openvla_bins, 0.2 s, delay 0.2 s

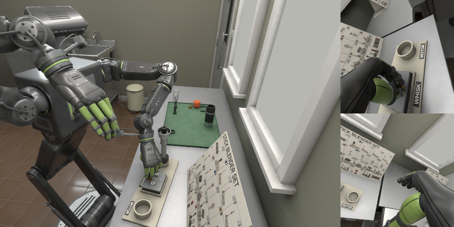R -184 26 489, -3 86 51, 92 23 -32, 96, tips 15 -12 123, 21 106 124, 4 106 125, -13 107 122, -28 104 102. L -95 256 844, -4 86 51, -36 -49 79, 0, tips 16 -38 124, 24 -56 125, 6 -49 121, -10 -40 66, -21 -39 59. Base. Camera 721, 3 -86 -51

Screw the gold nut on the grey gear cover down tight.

129 129 128 128 128 128 255 128 128 128 128 128 128 128 128 128 128 128 128 128 128 128 129 126 126 128 123 124 35 131 126 128 128 128 128 128 127 128 128 128 128 128 128 128 128 128 128
